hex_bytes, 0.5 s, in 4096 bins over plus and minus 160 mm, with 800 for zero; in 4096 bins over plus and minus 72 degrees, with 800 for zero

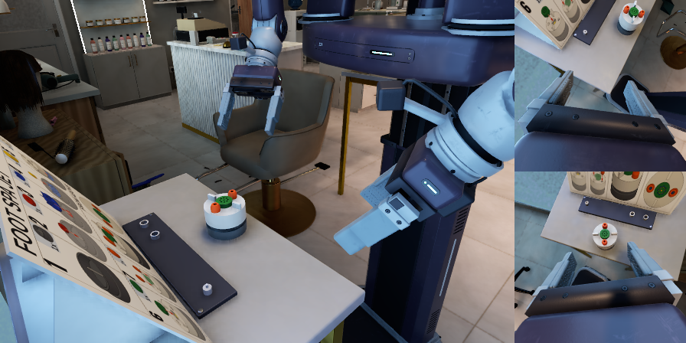R -34 236 660, -26 76 -60, -92 -1 39, 94. L 118 248 347, -53 78 33, 52 -1 86, 94. Base. Camera 1281, -2 46 89, 100 5 0

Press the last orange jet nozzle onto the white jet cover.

done
